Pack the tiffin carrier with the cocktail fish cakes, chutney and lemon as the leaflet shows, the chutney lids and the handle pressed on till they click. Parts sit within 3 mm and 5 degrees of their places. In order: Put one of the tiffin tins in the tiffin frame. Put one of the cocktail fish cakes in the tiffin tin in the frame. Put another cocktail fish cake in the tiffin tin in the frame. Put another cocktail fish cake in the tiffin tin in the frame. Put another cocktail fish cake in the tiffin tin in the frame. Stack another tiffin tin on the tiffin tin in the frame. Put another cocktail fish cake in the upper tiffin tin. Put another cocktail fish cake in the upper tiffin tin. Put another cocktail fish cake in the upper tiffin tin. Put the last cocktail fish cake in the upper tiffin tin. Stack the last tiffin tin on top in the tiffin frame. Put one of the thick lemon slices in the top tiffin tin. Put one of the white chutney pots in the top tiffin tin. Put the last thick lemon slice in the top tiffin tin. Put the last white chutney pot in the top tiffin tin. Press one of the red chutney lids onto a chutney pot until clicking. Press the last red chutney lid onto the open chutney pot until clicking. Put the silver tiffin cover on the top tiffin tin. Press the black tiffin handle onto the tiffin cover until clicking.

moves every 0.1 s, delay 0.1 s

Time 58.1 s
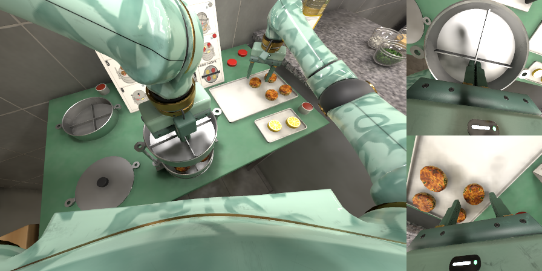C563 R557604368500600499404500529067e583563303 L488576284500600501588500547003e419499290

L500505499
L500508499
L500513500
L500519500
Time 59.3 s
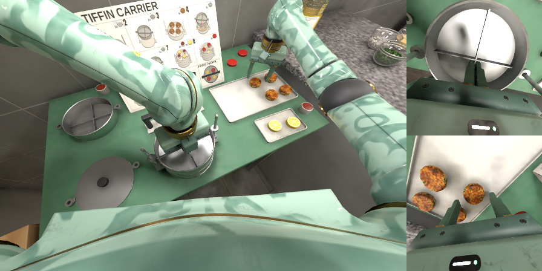C563 R557603368500600500404500529067e584563303 L488595284500600501588500547003e423511297

L500500499e500500500
hold
hold
hold
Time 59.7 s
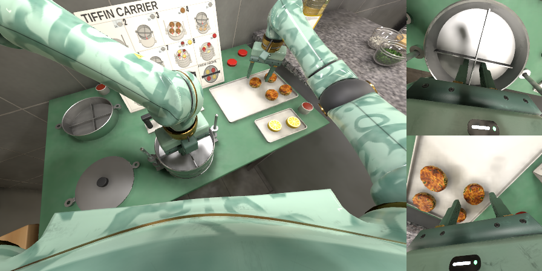C563 R557604368500600499404500529067e583563303 L488596284500600500588500547026e423512297

hold
R500505500 L500486499
R500511500500500500497 L500472500
R499512499 L500461500
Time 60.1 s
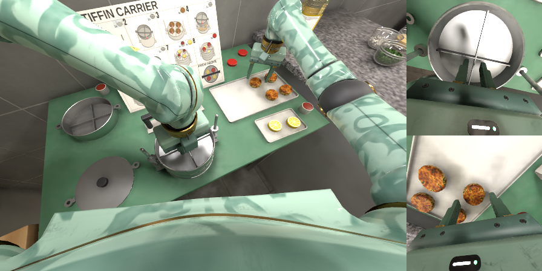C563 R557605368500600499404501529064e583563303 L488592284500600501588500547026e423510296

R500509500501500500497 L500454500
R500505500 L500455499e492475485
R500502499500500500497 L500461499
L500477500
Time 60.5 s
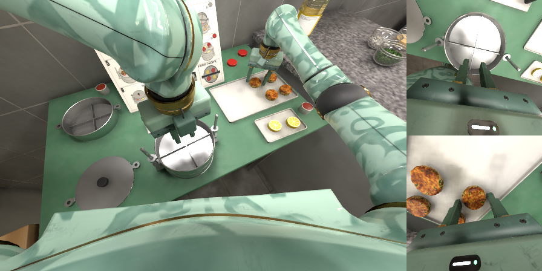C563 R557609369500600500404500529058e583565302 L488573284500600501588499547026e419498290

R500499499500500500497 L500492500
R500499500
R500499500500500500497
hold
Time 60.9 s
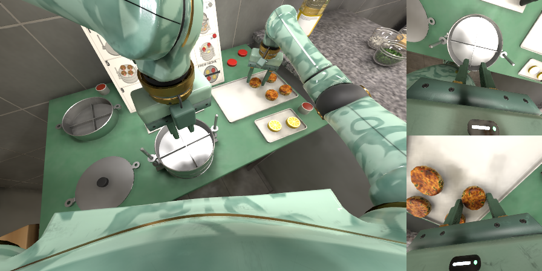C563 R557609369500600499404500529052e583565302 L488569284500600500588500547026e418495287

R500499499500500500497
R499497499 L498499500500500500503
R494487497 L488495504
R487476494 L476492508
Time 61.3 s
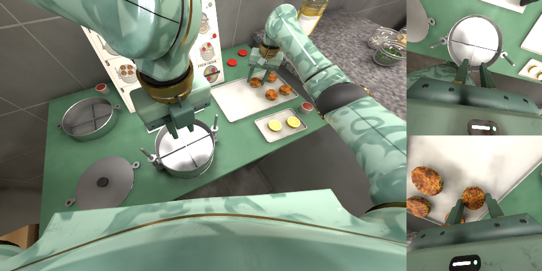C563 R557608368500600499404500529050e582565302 L487569285500600500588500547029e418495287

R473474487500500500497 L464496511
R462476480 L456502514
R458480476 L453506516500501500500
R457482474 L453508516
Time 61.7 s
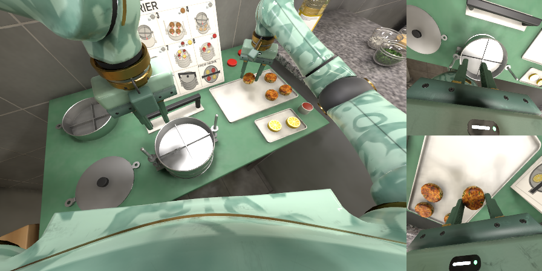C563 R544598362500600500404500529048e583562303 L471568291501600500588499547029e402498282

R458485472499500500497 L454509515
R459485469 L454510516e465525479
R460486467 L453512516500501501500
R461487466 L453512516
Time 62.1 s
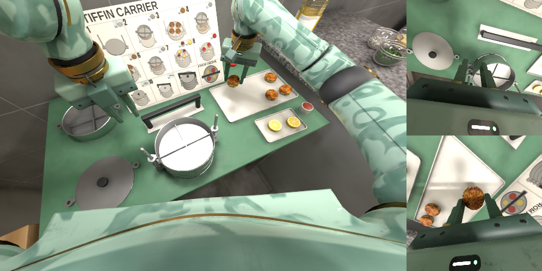C563 R526591349501600500404501529046e580557306 L450572298501600500589499546029e384508272

R462488463 L454512516
R465488461499500501497e486490505 L455513515
R467489459 L455514516
R468491458 L455515516500501501500
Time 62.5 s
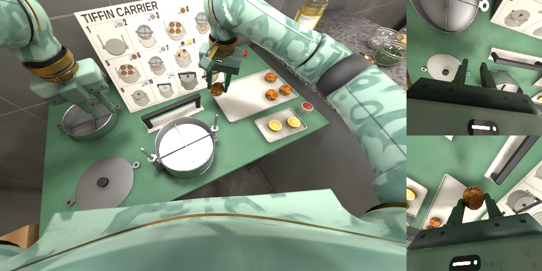C563 R510586333500600500404500529045e575552308 L430578305501600500589499546029e373518262

R470492456 L455517515
R472493455 L455517516
R474495454e479491503 L457519515
R477498455e478495502 L460520514501501501500
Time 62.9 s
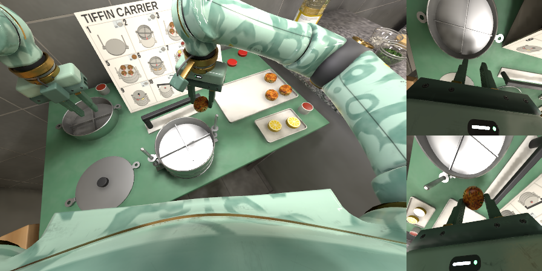C563 R497583314500600500404500529045e568546311 L410586312501600499589499545029e368525254

R483504464 L470519511
R489508475 L481517507
R495506486 L491510504
L497503501
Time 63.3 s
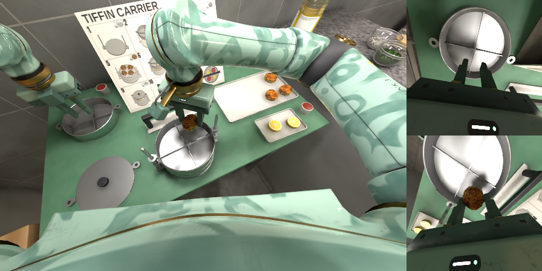C563 R491584301500600500404500529045e560545311 L399593316501600500590499544029e367530252

hold
hold
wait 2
L501499500
hold
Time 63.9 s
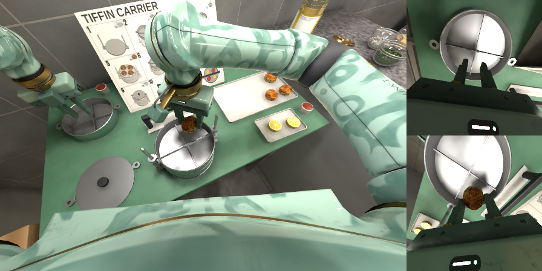C563 R490585300500600499404500529045e560546311 L398594316501600500590499544029e366530251

hold
hold
R500509500
R500519500
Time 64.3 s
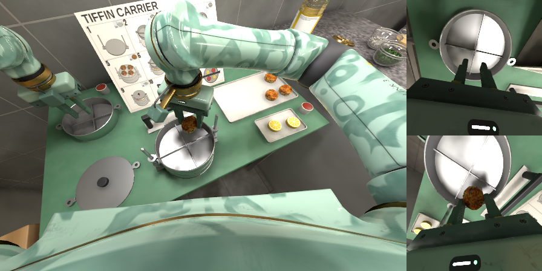C563 R490585300500600499404500529045e560546311 L399594317501600500590499544029e366530252

R500523500
R500523500
R500516500e500518496
R500509500501500500514
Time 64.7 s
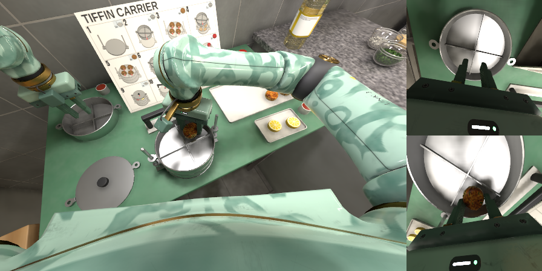C563 R490596300500600499404501529045e560554310 L399594316501600500590499544029e366530252

hold
hold
hold
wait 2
R500485499
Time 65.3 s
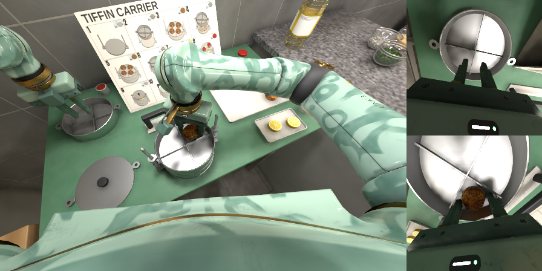C563 R490597300500600500404500529059e560557309 L399594316501600500590499544029e366530251

R500469499
R501462500
R504461503500499500500
R514468516499498500500e513477502
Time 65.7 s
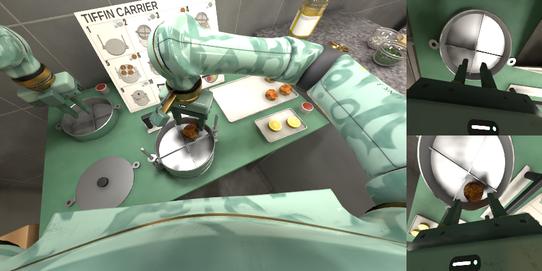C563 R490586300500600500404500529059e560546311 L399594316501600500590499544029e366530252

R525478531499497500508e524491499
R533490538500497500500e530501497
R537499538500496499500e531508496
R540505537500496499500e533508494
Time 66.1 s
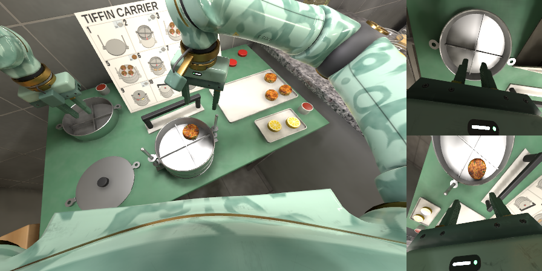C563 R500576312500600499403500525067e569541311 L399594317501600500590499544029e366530252

R541509535500497500500e535507491
R542511532501497500500e531511490
R544513529501497499500e528516489
R545514527501496499500
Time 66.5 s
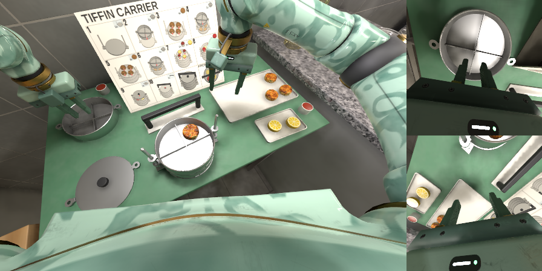C563 R518579328500600499402500520067e584545307 L399594316501600500590499544029e366530252

R545515525500496500500
R546516522500497500500
R548518520501497499500
R548519517501498499500e519521482
